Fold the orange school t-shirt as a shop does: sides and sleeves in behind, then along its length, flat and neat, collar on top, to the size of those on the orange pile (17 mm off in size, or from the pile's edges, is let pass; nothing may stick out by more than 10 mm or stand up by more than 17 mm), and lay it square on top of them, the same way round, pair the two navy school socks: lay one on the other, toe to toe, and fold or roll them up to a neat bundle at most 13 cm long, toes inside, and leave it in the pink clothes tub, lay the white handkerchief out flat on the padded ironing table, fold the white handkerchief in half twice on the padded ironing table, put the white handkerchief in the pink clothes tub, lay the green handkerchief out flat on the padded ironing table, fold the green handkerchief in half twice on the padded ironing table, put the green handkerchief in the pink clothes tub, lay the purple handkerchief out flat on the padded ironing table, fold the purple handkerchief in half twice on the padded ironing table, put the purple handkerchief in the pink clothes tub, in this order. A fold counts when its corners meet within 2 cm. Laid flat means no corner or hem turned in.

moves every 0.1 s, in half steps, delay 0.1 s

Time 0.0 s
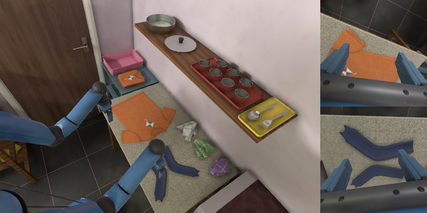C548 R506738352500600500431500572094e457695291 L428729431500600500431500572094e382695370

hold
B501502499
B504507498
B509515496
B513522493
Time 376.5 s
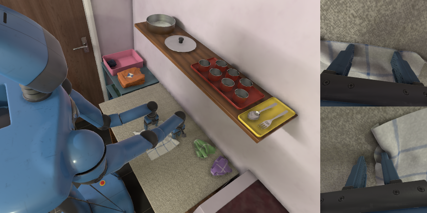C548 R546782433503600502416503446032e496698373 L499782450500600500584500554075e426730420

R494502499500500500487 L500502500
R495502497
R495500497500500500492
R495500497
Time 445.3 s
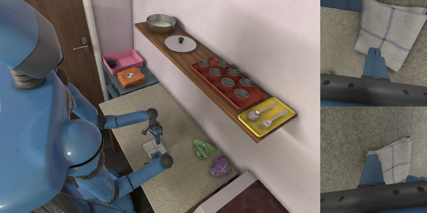C548 R505778386471584545454446571000e454726317 L512770410522591466451541577007e421720412

R516462479484502483523 L465492530523500516516
R517460475481502479500 L464494534525500517500
R517458475481502479535 L464496534525500517509
R517458475481502479500 L464496534525500517500
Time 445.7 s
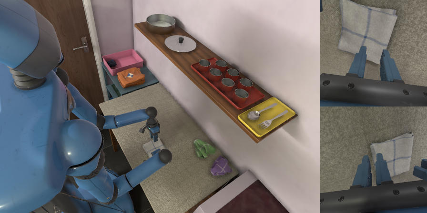C548 R508769381483592535449461577022e452726316 L505768417511598483447521582037e420720411

R516460477480502481500 L467496533523500514500
R510476486488502489500 L481496520514500510500
R503492497497500497500
hold
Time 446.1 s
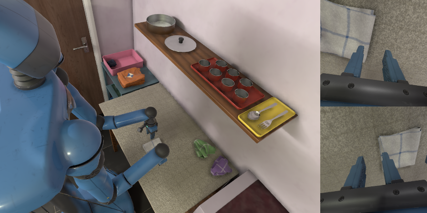C548 R511762377494597525447476581035e452726316 L499767423502600496446505584039e420721411

hold
hold
hold
hold
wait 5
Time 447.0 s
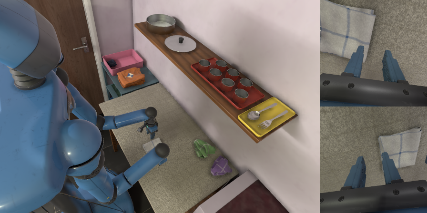C548 R511762377494597525447476581035e452726317 L499767423502600496446505584039e420721411

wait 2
L502522492500500500497
L506546485500500500494
L509554482
L509548482
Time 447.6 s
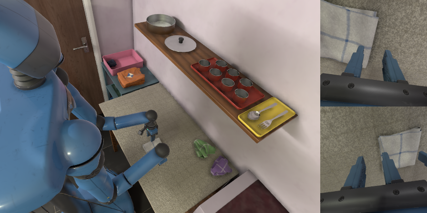C548 R511762377494597525447476581035e452726317 L500774421502600496446505584033e420721410

L505534489
L501520496
L500512500
L500512500500500500496
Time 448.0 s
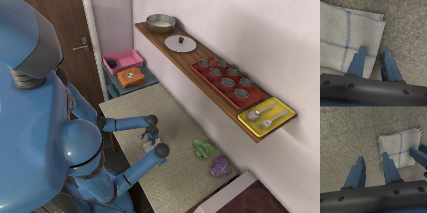C548 R511762377494597525447476581035e452726317 L501781418502600496446505584033e421720409

hold
L503502497500500498491
hold
L501500496500500500495
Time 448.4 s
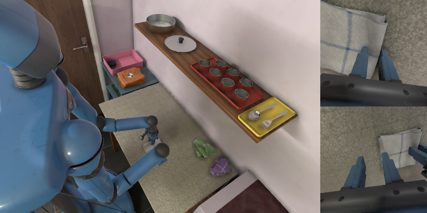C548 R511762377494597525447476581035e452726317 L501783418503600496446505584024e421720409

L501500496
L501500496500500500495
L503500495
L503502495500500500495
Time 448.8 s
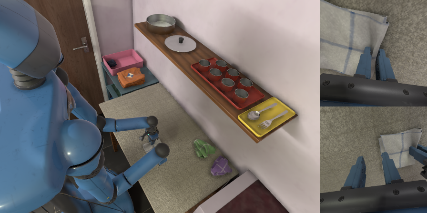C548 R511762377494597525447476581035e452726317 L502782417503600496446505584015e421720409

hold
L501502496500502502496
L501502494
L501502494498500500495
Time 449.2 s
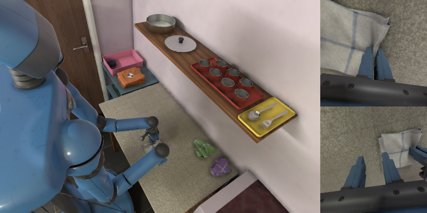C548 R511762377494597525447476581035e452726317 L502782417502600496446505584010e422720409

L501502494498500500495
L501504496500500500500
hold
hold
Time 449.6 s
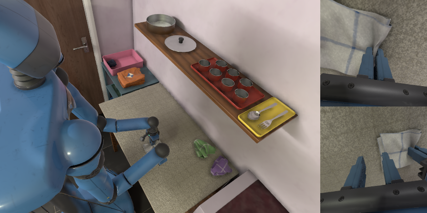C548 R511762377494597525447476581035e452726317 L503782416503600496446505584009e422720409

hold
R514492487500496494500 L503486495504500501500
R527482476499492487500 L506468491506500500500
R530478472500490485500 L509460490508500500500
R530476472501490486500 L509460490508500500500
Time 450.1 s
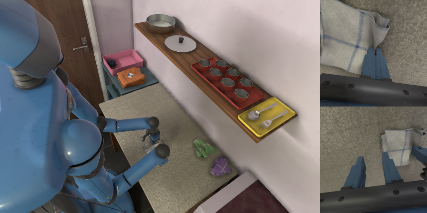C548 R514761374498597525443479580035e452726316 L504779415503600498446503584003e422720408

R531478475501488486500 L509462490507500498500
R535478478500488485497 L511462488506500493500
R536478478500488485500 L513462489504500493500
R536478480500486485500 L513462489504500493500
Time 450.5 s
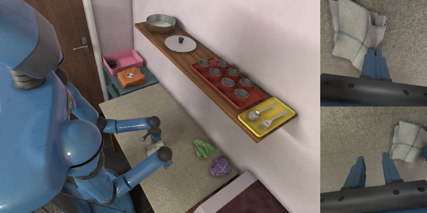C548 R521755369506596526434485574035e452726316 L506770412505600504446500584003e423720407

R536478480500486485497 L511462488504500493500
R536476480501488488500 L511464490506500493500
R536476487501490490500 L510464501506506493500
R538478495499490489500 L509464513508514494500
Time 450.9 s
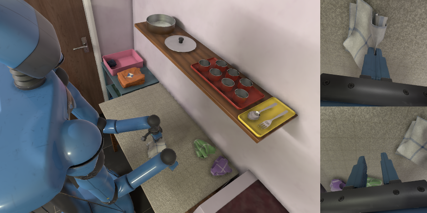C548 R529750364514595527426492567031e454725317 L509762410511599507446500584003e424719405

R541478500499490489500 L508464518508516494500
R541478500500490492500 L507464520507516496500
R539478500500490492500 L507464520507516496500
R539478500498490491500 L508464518508518494500
